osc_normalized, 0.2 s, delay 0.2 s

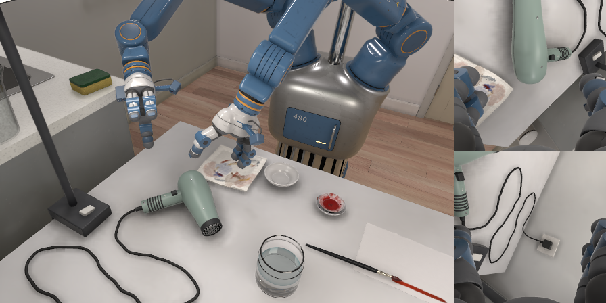R 704 -240 213, 62 59 -52, 38 36 85, 115, tips 0 -72 115, 15 70 117, -15 70 117. L 631 -102 148, 36 -30 -88, 73 -50 47, 100, tips 0 62 116, 15 -60 117, -15 -60 117. Camera 1111 159 583, -70 -36 -62, -47 88 2

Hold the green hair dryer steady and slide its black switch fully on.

done
